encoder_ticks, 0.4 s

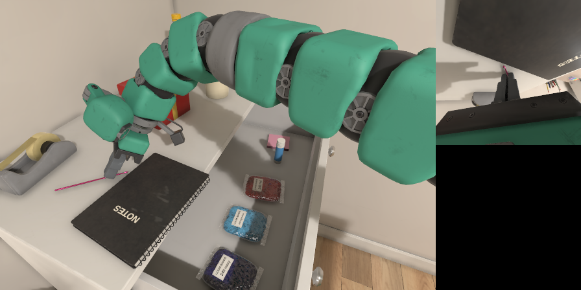R joints 7 26 8 2 31 26 -71, 855 -122 199, 42 41 -81, -70 72 -1, 2. Torso joints 341. Camera 504 104 536, 33 -71 -62, -91 -41 -2
2132,2349,2142,2073,2399,2344,1236,2,341

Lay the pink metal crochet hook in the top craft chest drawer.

2120,2318,2165,2094,2364,2349,1214,0,340
